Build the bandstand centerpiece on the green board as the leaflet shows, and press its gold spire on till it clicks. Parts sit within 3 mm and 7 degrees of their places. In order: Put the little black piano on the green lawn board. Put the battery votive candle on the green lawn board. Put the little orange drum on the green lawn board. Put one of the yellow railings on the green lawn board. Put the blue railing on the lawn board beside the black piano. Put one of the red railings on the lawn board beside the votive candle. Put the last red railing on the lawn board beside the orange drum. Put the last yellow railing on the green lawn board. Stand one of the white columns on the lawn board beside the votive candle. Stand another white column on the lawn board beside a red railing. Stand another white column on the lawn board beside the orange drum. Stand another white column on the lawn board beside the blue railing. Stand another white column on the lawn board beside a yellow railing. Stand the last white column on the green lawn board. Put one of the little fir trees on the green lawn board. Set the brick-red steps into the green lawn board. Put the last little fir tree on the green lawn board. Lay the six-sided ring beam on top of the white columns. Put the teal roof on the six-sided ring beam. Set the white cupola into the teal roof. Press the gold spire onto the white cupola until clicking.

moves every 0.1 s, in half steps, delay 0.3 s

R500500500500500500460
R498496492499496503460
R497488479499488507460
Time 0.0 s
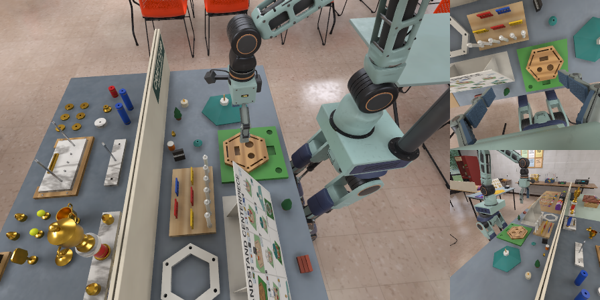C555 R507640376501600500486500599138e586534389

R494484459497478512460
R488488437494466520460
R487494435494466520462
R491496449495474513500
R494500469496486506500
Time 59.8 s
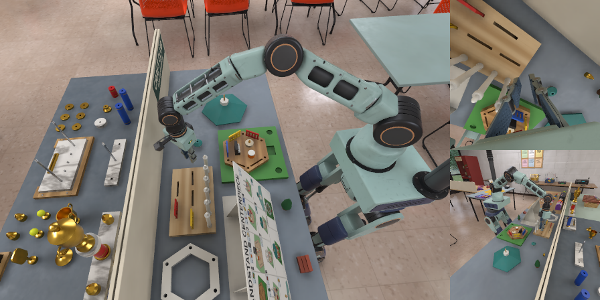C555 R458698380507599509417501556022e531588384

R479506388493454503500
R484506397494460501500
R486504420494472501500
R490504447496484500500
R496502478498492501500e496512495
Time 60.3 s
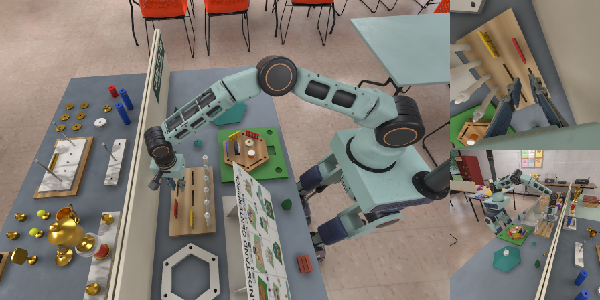C555 R451700351501600503401501511022e526594372

R498500492
hold
hold
R500522500
R500542500
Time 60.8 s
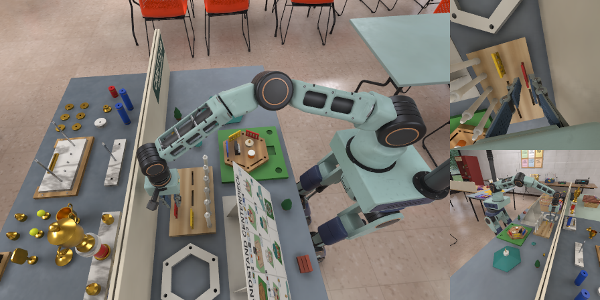C555 R448700336501600500400501491022e524599366

R500552500
R499546503
R499530503
hold
hold
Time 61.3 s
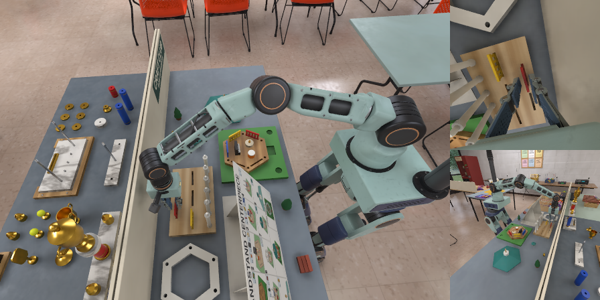C555 R448706336501600500400501491022e523603366

R502500499500500500478
hold
R500500500
hold
hold
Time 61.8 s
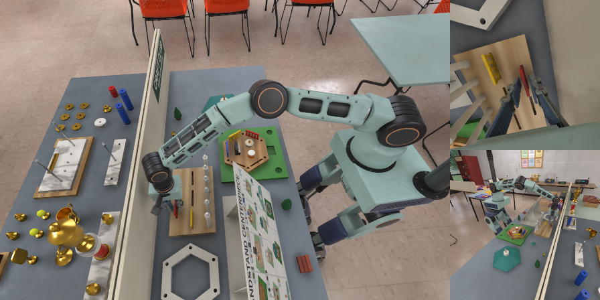C555 R448711336501600500400501491020e523605365

hold
hold
hold
R500478500
R500454500500502500500
R504428503500506500500
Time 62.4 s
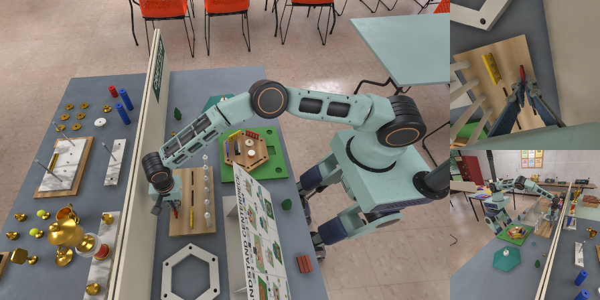C555 R448711336501600500400501491004e523605365

R509412505500512500500
R520392515501518502500
R538384524501522502500
R559392536500524500500e557396541
R575408546500526500500e568398545
